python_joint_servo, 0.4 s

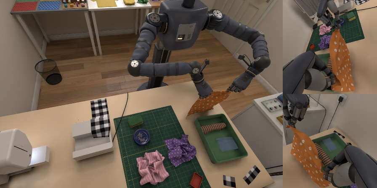R joints 69 36 -73 112 56 -66 54, 512 -15 999, -11 22 -97, 90 43 0, 0, tips 15 36 125, 17 50 125, 7 45 63, -10 43 56, -22 42 51. L joints 73 57 -73 102 99 -61 -23, 519 188 1000, -6 -3 -100, -44 90 0, 0, tips 12 -39 125, 16 -52 126, 6 -45 62, -10 -43 56, -22 -42 51. Torso joints 728. Base. Camera 874 -573 1677, -54 23 -81, 28 96 8
right.servo_j([1.204, 0.621, -1.271, 1.948, 0.986, -1.148, 0.937])
right.gripper.move(0.000)
right.move_thumb(0.015, 0.036, 0.125)
right.move_index(0.017, 0.050, 0.125)
right.move_middle(0.007, 0.045, 0.063)
right.move_ring(-0.010, 0.043, 0.056)
right.move_little(-0.022, 0.042, 0.051)
left.servo_j([1.266, 0.994, -1.275, 1.778, 1.721, -1.065, -0.406])
left.gripper.move(0.000)
left.move_thumb(0.012, -0.039, 0.125)
left.move_index(0.016, -0.052, 0.126)
left.move_middle(0.006, -0.045, 0.062)
left.move_ring(-0.010, -0.043, 0.056)
left.move_little(-0.022, -0.042, 0.051)
torso.move(0.728)
base.move(0.000, 0.000, 0.000)

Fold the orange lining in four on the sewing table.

right.servo_j([1.164, 0.626, -1.292, 1.967, 0.930, -1.127, 0.948])
right.move_thumb(0.018, 0.063, 0.114)
right.move_index(0.022, 0.026, 0.113)
left.servo_j([1.221, 1.013, -1.285, 1.809, 1.691, -1.017, -0.407])
left.gripper.move(0.001)
left.move_thumb(0.016, -0.054, 0.120)
left.move_index(0.019, -0.039, 0.121)
left.move_ring(-0.010, -0.044, 0.056)
left.move_little(-0.021, -0.041, 0.051)
